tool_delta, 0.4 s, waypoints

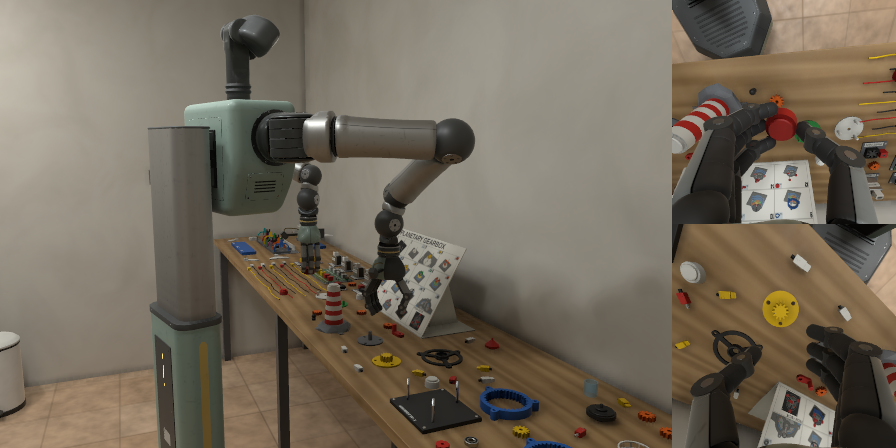R 137 460 1454, -1 100 -1, -88 0 47, 52, tips 0 -36 145, 23 34 146, 0 34 147, -23 34 147. L -95 438 1860, 0 100 0, -20 0 98, 32, tips 0 22 145, 23 -16 145, 0 -28 148, -23 -16 145. Base. Camera 602, 0 15 99, 100 1 0

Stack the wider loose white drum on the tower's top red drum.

R552417519500500481501t500499500i500500500m500500500r500500500 L471418480500500500485t500494498i500500500m500514496r500499500 B500500500
